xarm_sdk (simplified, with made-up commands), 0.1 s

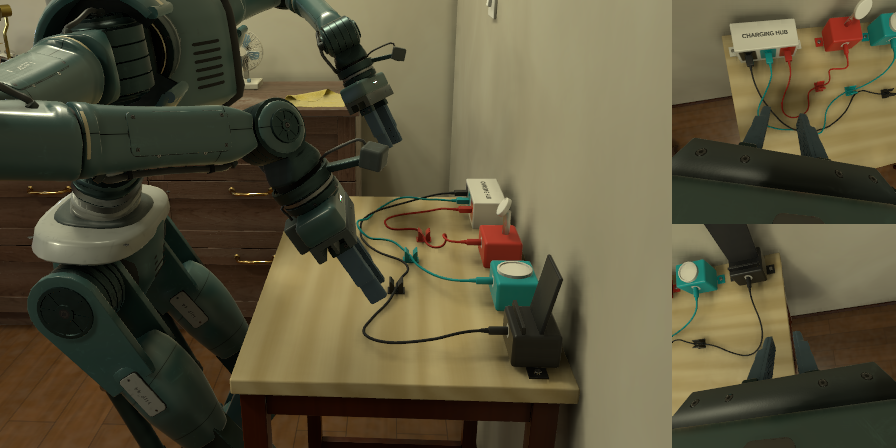R 363 -351 135, 52 3 -85, 5 -100 0, 26. L 397 207 148, 44 -20 -87, -40 -92 1, 38. Base. Camera 359 -1059 496, -5 92 -38, 100 4 -2
right.set_servo_cartesian([362.6, -350.5, 134.5, -179.8, -31.6, 2.7])
right.set_gripper_position(204)
left.set_servo_cartesian([397.0, 207.2, 147.7, 179.6, -29.1, -23.4])
left.set_gripper_position(290)
base.move(0.0, 0.0, 0.0)

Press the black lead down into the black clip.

right.set_servo_cartesian([362.4, -350.4, 134.5, -179.9, -31.6, 2.7])
left.set_servo_cartesian([398.7, 255.8, 155.7, 179.8, -29.5, -19.0])
base.move(-0.2, -0.1, 0.0)
